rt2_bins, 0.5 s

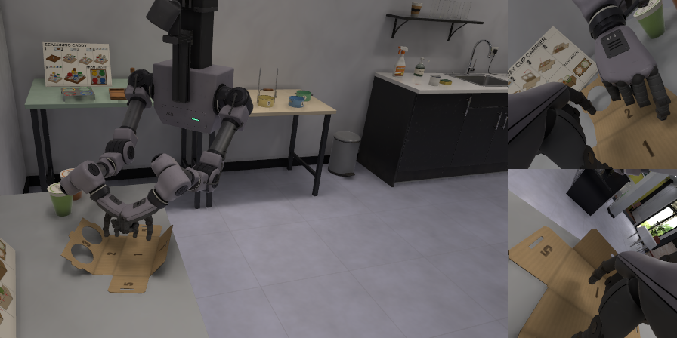R 598 62 46, 21 10 -97, -31 95 3, 50, tips 15 2 124, 25 91 125, 5 44 74, -11 40 66, -27 37 60. L 658 153 105, 11 -6 -99, -50 86 -11, 53, tips 15 0 124, 25 -93 125, 5 -43 74, -11 -40 66, -27 -38 59. Base. Camera 1562 824 855, -86 -29 -42, -36 93 9

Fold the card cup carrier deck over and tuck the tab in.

0 128 128 128 128 128 128 121 128 128 128 128 128 128 128 128 128 128 128 128 128 128 128 128 128 128 128 128 128 115 128 128 128 128 128 128 128 128 128 128 128 128 128 128 128 73 168 96
